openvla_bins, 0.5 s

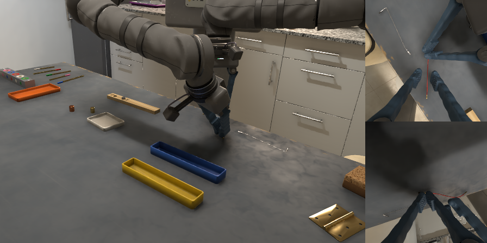R 99 20 795, 33 58 74, -63 -45 63, 0. L 89 -27 842, -1 97 25, -98 4 -17, 22. Camera 369, 4 -91 -42

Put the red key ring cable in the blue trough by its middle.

128 128 128 128 128 128 1 124 144 136 129 104 117 45
